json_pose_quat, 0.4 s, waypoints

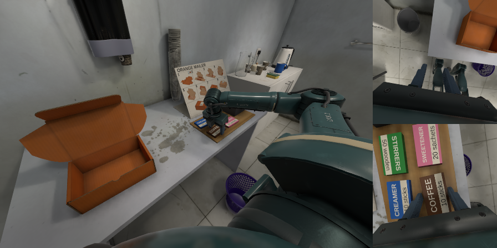R 414 -463 25, 5 -34 -94, -99 -14 0, 62. L 276 251 282, 17 0 -99, 0 -100 0, 40. Base. Head -35 37. Camera 100 -50 436, 65 -46 -61, -58 -82 0
{"right": {"position": [0.414, -0.463, 0.025], "rotation": [0.113, 0.742, -0.647, 0.129], "gripper": 0.062}, "left": {"position": [0.276, 0.251, 0.282], "rotation": [0.001, 0.996, 0.001, 0.084], "gripper": 0.040}, "base": [0.000, 0.000, 0.000], "head": [-0.618, 0.653]}

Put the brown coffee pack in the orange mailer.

{"right": {"rotation": [0.113, 0.743, -0.647, 0.129], "gripper": 0.052}}
